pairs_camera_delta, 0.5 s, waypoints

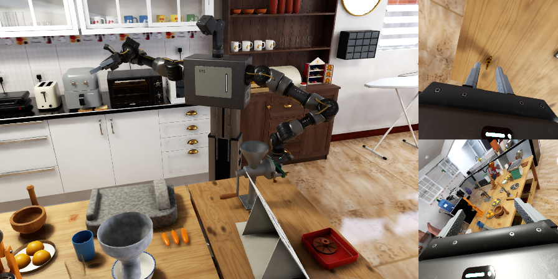R -580 -368 1612, -54 53 -65, -70 15 70, 110. L 366 187 1712, 1 91 41, -90 19 -40, 34. Base. Camera 926, -1 -91 -41

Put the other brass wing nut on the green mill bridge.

R: position x=+0 y=+0 z=+0 | L: position x=-1 y=+39 z=+16 | base forward=+0 left=+0 turn_left=+0.0
